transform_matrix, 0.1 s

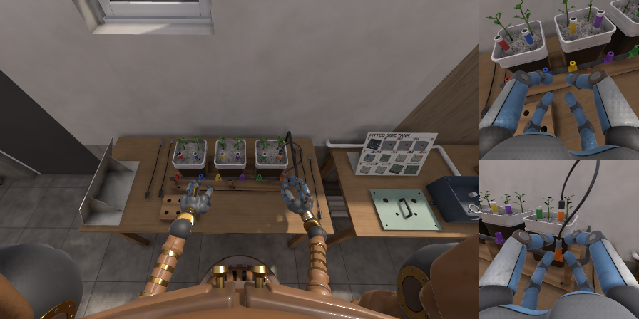R 569 -261 167, 95 32 1, 24 -70 -68, 37, tips 0 -28 179, 28 0 179, 0 29 179, -29 0 179. L 512 183 203, 82 -12 -55, 22 -84 50, 40, tips 0 30 179, 30 0 179, 0 -30 179, -31 0 179. Base. Head 0 57. Camera 101 0 1116, 54 0 -84, 0 -100 0
right matrix: 0.215 0.244 0.946 0.569 -0.641 -0.696 0.325 -0.261 0.737 -0.676 0.007 0.167; gripper: 0.037; thumb: 0.000 -0.028 0.179; index: 0.028 0.000 0.179; middle: 0.000 0.029 0.179; ring: -0.029 0.000 0.179
left matrix: 0.522 0.219 0.825 0.512 0.533 -0.838 -0.115 0.183 0.666 0.500 -0.554 0.203; gripper: 0.040; thumb: 0.000 0.030 0.179; index: 0.030 0.000 0.179; middle: 0.000 -0.030 0.179; ring: -0.031 0.000 0.179
base: 0.000 0.000 0.000
head: 0.000 0.999

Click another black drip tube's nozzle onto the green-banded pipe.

right matrix: 0.212 0.246 0.946 0.535 -0.642 -0.695 0.324 -0.278 0.737 -0.676 0.010 0.178; gripper: 0.036; middle: 0.000 0.028 0.179; ring: -0.028 0.000 0.179
left matrix: 0.464 0.359 0.810 0.522 0.565 -0.824 0.041 0.225 0.682 0.439 -0.585 0.190; gripper: 0.041
